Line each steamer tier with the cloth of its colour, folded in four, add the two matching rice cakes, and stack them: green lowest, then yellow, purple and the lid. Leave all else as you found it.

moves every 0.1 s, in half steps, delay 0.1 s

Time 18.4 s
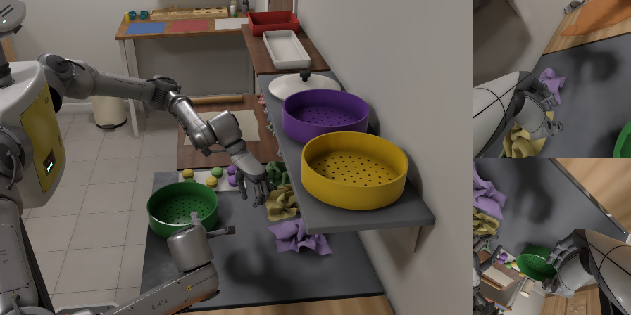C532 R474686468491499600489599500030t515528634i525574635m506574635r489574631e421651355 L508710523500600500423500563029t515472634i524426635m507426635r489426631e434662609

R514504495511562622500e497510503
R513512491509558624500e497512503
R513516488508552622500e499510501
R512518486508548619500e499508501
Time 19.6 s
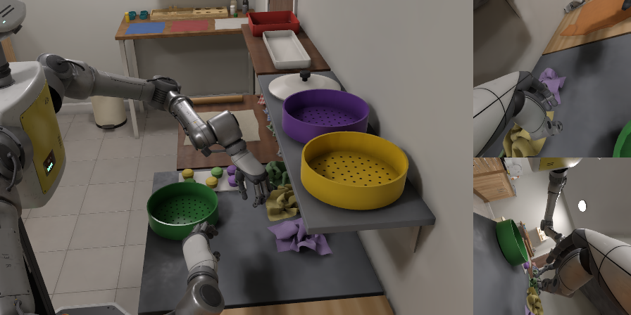C532 R482698459530556577458435564030t515528634i525574635m506574635r489574631e418654355 L508710523500600500423500563029t515472634i524426635m507426635r489426631e434662609

R500506492508512544500
R500506494505508533500
R499502496503506521500
R500500500501504510500
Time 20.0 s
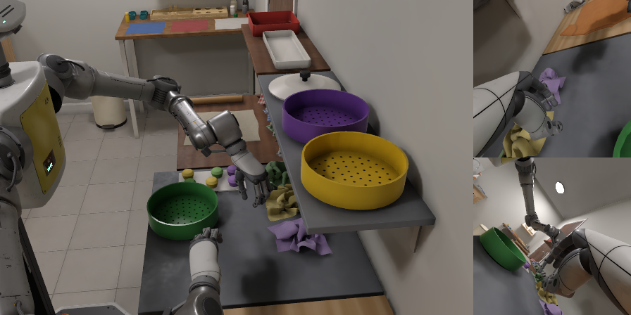C532 R483700457518560578485423562030t515528634i525574635m506574635r489574631e418655355 L508710523500600500423500563029t515472634i524426635m507426635r489426631e434662609

R499498501500502503500
hold
hold
hold
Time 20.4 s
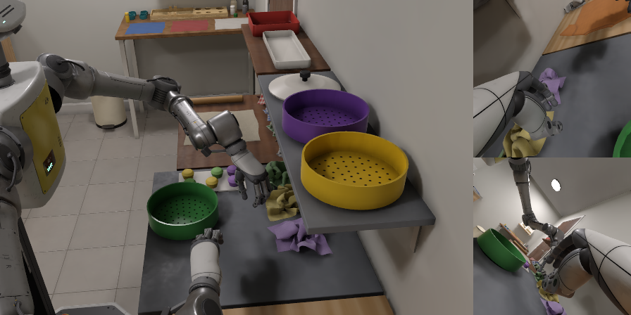C532 R483700457517560578488422562030t515528634i525574635m506574635r489574631e418655355 L508710523500600500423500563029t515472634i524426635m507426635r489426631e434662609

hold
R501496504
R512496508499506501500
R532494514497514503500
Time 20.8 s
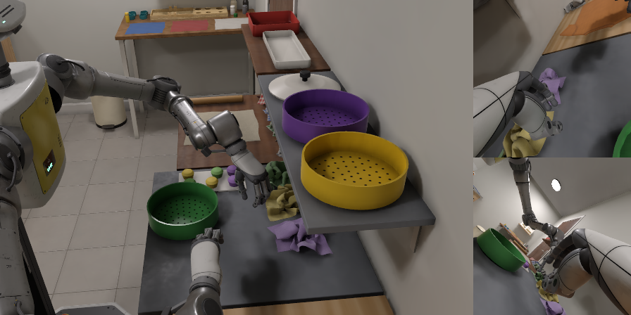C532 R483700457517560578488423562030t515528634i525574635m506574635r489574631e418655355 L508710523500600500423500563029t515472634i524426635m507426635r489426631e434662609

R549490521493520504500
R561488526491528505500e522500512
R572488526488534508500e526496514
R577488525485536513500e529500517
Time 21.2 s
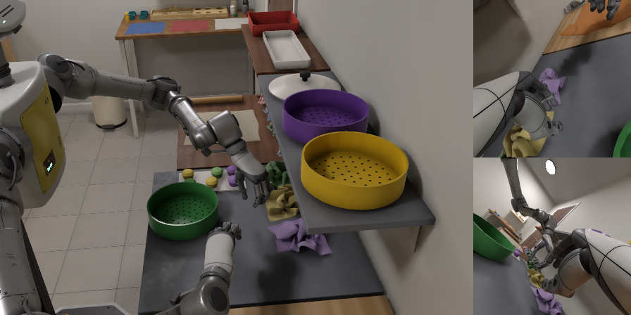C532 R495699461527564572502425567030t515528634i525574635m506574635r489574631e421655356 L508710523500600500423500563029t515472634i524426635m507426635r489426631e434662609

R577492525482540516500e533498519
R571496522481540520500
R559502517476538524500
R545506514472536528500
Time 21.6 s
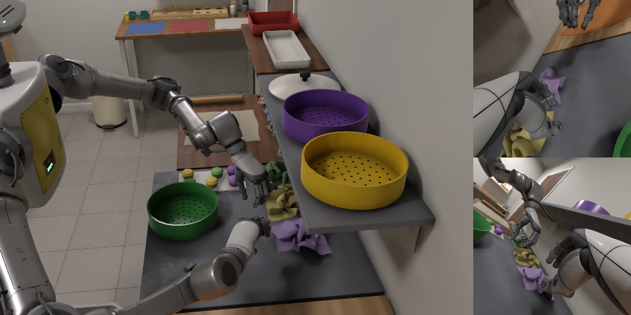C532 R511699465534577554530437571030t515528634i525574635m506574635r489574631e427654360 L508710523500600500423500563029t515472634i524426635m507426635r489426631e434662609

R528508513470534530500e536496524
R511510509469530531500e533498524
R490514507469522534500e533496524
R480512502469516531500e533492524 L497498500
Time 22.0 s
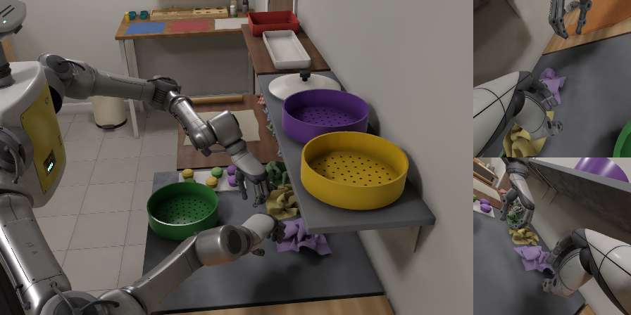C532 R516702466524593529558462572030t515528634i525574635m506574635r489574631e434653364 L508710523500600500423500563029t515472634i524426635m507426635r489426631e434662609

R472510499469512528500e530494524
R468506497470508524500e527490521
R469502496475506520500e525488518
R473500497481504515500e519494515
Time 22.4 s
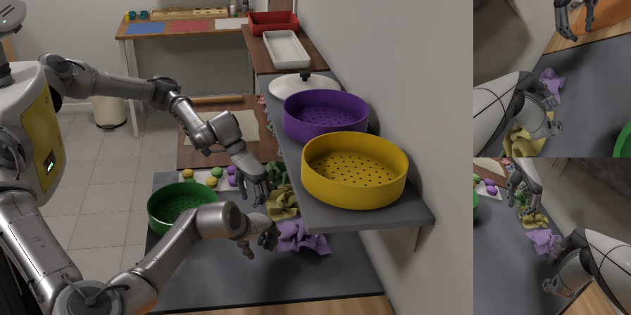C532 R510705464507599508568490572030t515528634i525574635m506574635r489574631e439651368 L508710523500600500423500563029t515472634i524426635m507426635r489426631e434662609

R482498498488502511500e514494509
R489498499493500507500e510498508
Re507496505
hold
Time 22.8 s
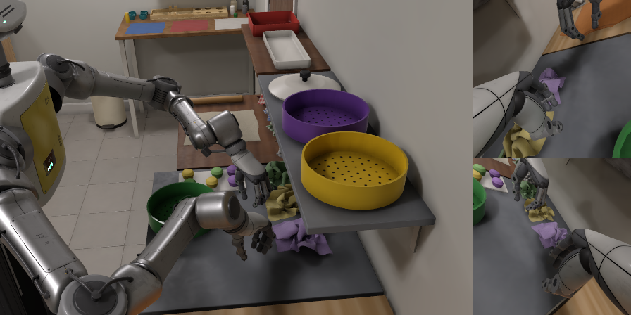C532 R507705464500600500570500572030t515528634i525574635m506574635r489574631e442650370 L508710523500600500423500563029t515472634i524426635m507426635r489426631e434662609

hold
hold
Lt500501500i500498501
Lt498508502i499490503m499507496r500504499
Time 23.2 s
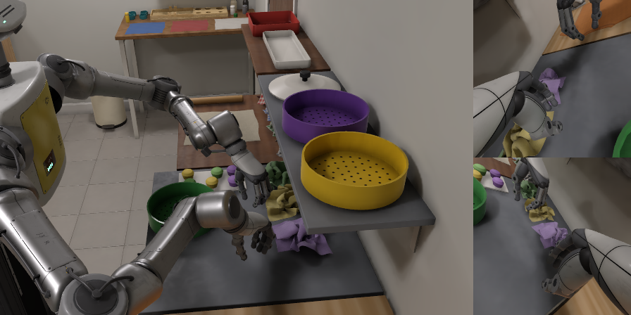C532 R507705464500600500570500572030t515528634i525574635m506574635r489574631e442650370 L508710523500600500423500563030t515472634i524426635m507426635r489426631e434662609

Lt496521502i496476503m499520478r499521486
Lt495531500i495470500m500524461r499529467
Lt495529497i494473496m501518454r500526450
Li495484496m501505471r501511456
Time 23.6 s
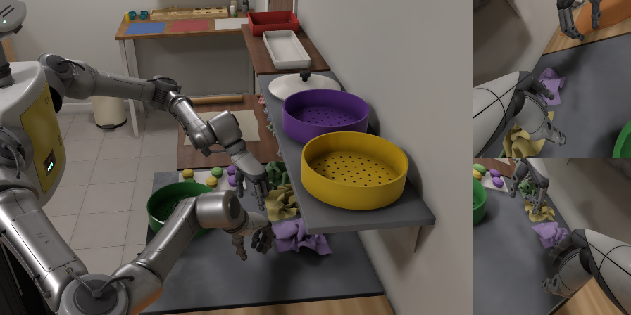C532 R507705463500600500570500572030t515528634i525574635m506574635r489574631e442650370 L508710523500600500423500563056t511497636i520399638m506450605r488452607e434662609

Lm501502488
Lm500500494
Lr500499497
L506500495500494500500t501496500i500506501
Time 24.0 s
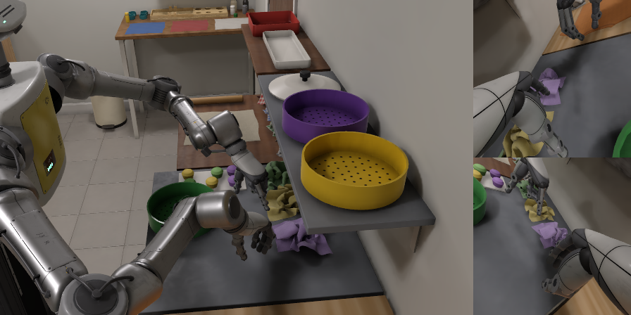C532 R507705463500600500570500572030t515528634i525574635m506574635r489574631e442650370 L508710523500600500423500563073t509510633i516388634m507453582r489457572e434662609

L521502484500482500500t501494500i500509501
L531506475500472500500t501492501i500511501
L534510472500468500500t502491500i500510500
L533510473499468499500t502490500i500510500
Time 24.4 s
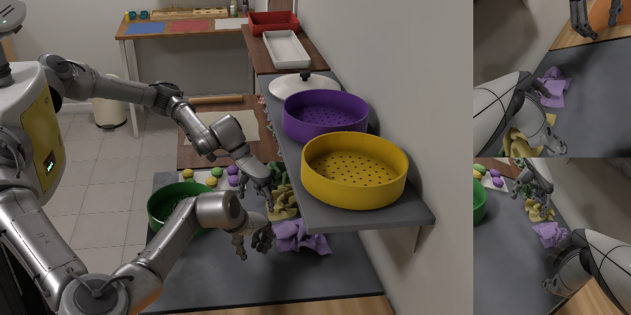C532 R507705464500600500570500572030t515528634i525574635m506574635r489574631e442650370 L513711519500600500414500552061t510503634i516398635m507453580r489456571e436665604

L529510479500468497500t502489500i500510500
L525514483501472499500t502490500i500510500
L523516487501482499500t502489500i500511500
L523518490499490499500t502489500i500511500
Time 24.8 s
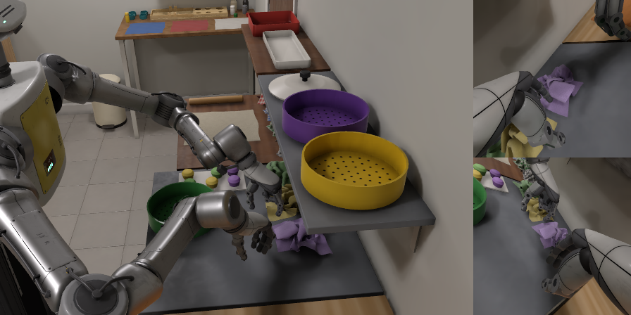C532 R507705463500600500570500572030t515528634i525574635m506574635r489574631e442650370 L519714515500600500406499533041t512490634i516411635m507453580r489456571e440670594

L522520491499492499500t502490500i500511500e510504475
L519522494501492499500t502491500i500510500
L516522497501492499500t501493500i500505500
L513520499499494499500t501493500i500505500
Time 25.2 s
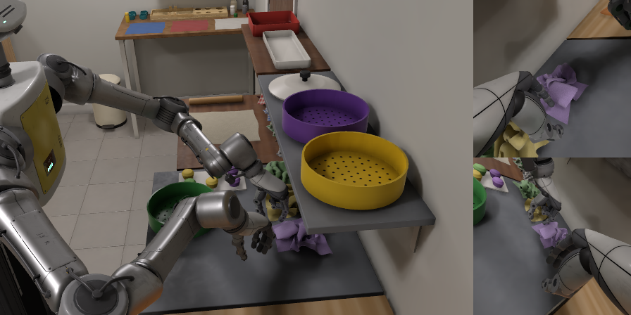C532 R507705463500600500570500572030t515528634i525574635m506574635r489574631e442650370 L524719513500600501404500527023t514477634i517424636m507453580r489456571e442671588

L506510500499496499500t499500500i500505499
Li500501500
Lt500499500i499501500
Lt500498500i500501500
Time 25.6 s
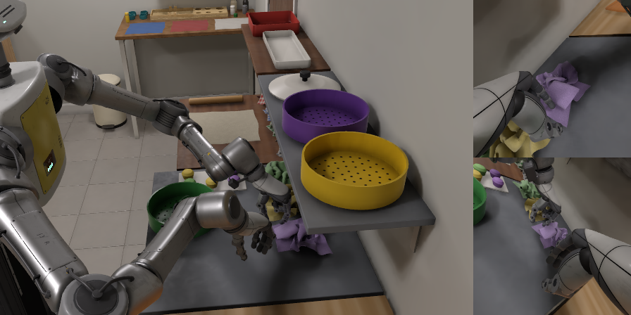C532 R507705463500600500570500572030t515528634i525574635m506574635r489574631e442650370 L525721512500600500403500525019t514476634i517427635m507453580r489456571e442673586

Lt501490498i501510497m500500498r500500498
Lt500499500i500501500m500501500r501500500
L497496503t500498500i500501500m500500501
Lt500493499i500506499m500500499r500500499
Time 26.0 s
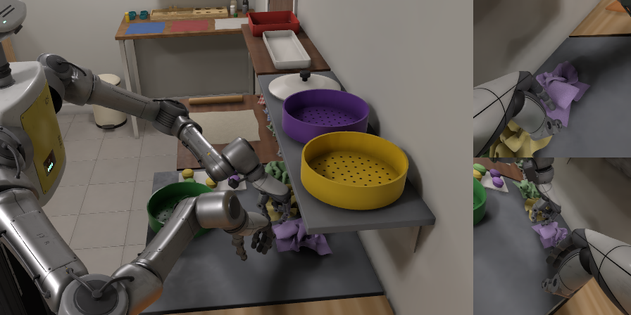C532 R507705463500600500570500572030t515528634i525574635m506574635r489574631e442650370 L525721513500600500403500525011t515470633i517431634m507453579r489456570e441673586

Lt500500501i499497501m500499500r500500501
Li499496501
hold
hold
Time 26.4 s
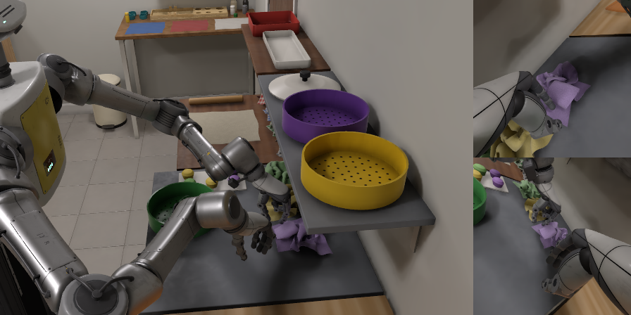C532 R507705463500600500570500572030t515528634i525574635m506574635r489574631e442650370 L525721513500600500403500525013t515470634i516429635m507452580r490456571e441673586

L499504501500494500500t500502500i500498500
L499510501500490500500t500501500i500499500
L499512501500486500500t500502500i500498500
L499512501500486500500t500501500i500499500
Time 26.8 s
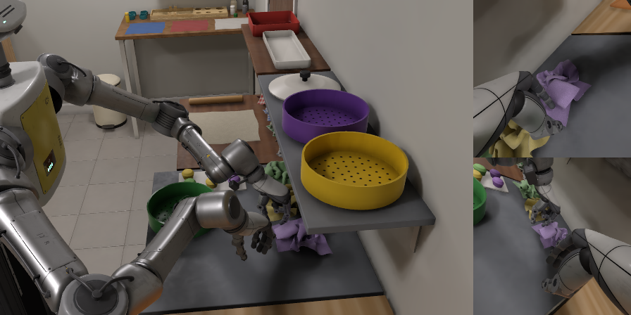C532 R507705463500600500570500572030t515528634i525574635m506574635r489574631e442650370 L525722513500600500402500520015t515472634i516428636m507452580r490456572e441674585

L499514501500486500500t500502500i500498500
L499512501500486500500
L499508501
L499502501500496497500
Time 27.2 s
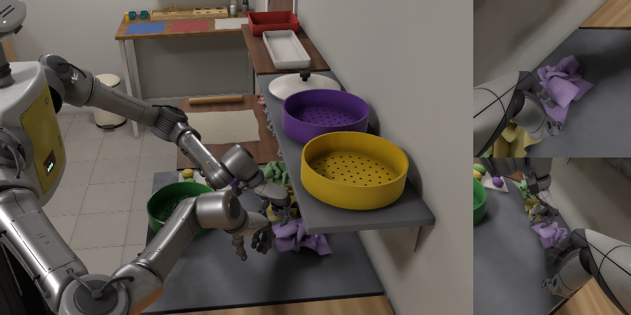C532 R507705463500600500570500572030t515528634i525574635m506574635r489574631e442650370 L526725513500600500400500510018t515473634i517426636m507452580r490456572e440676583

hold
L497498500500500500500
hold
hold
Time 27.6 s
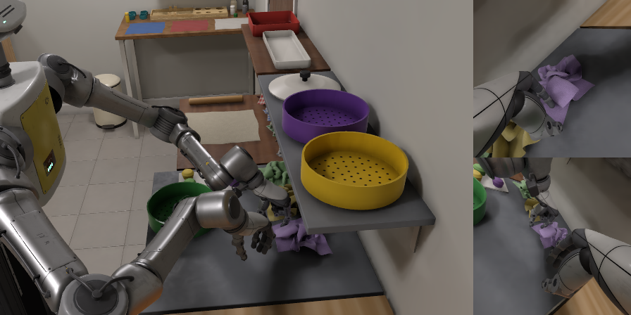C532 R507705463500600500570500572030t515528634i525574635m506574635r489574631e442650370 L526726513500600500400500509018t515473634i517426636m507452580r490456572e440677582

L497502503
L497504503
L497504503
hold
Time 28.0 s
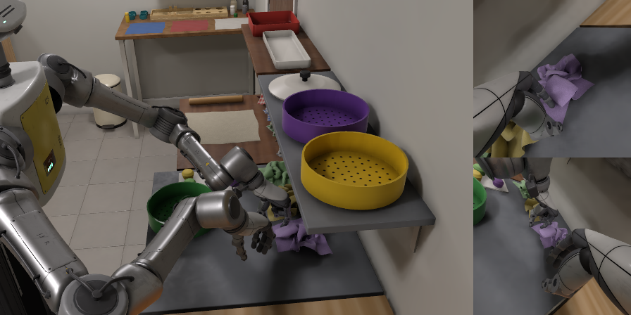C532 R507705463500600500570500572030t515528634i525574635m506574635r489574631e442650370 L526726513500600500400500509018t515473634i517426636m507452580r490456572e440677582

hold
L499500501t500498500i500501500
L499502501t501489498i501510498m500501499r500500498
Lt502479494i502520494m500500496r500500497
